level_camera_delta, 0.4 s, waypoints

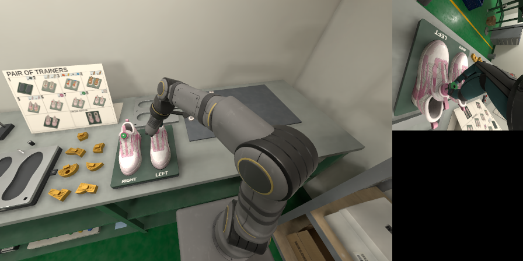R -164 424 386, -24 78 58, -56 37 -74, 6, tips 13 25 104, 13 51 106, 6 38 54. Base. Head -12 48. Camera 1388, 0 74 67, 100 0 0

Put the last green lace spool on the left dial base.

R498511508501500501494t501507498i501493498 B500500500
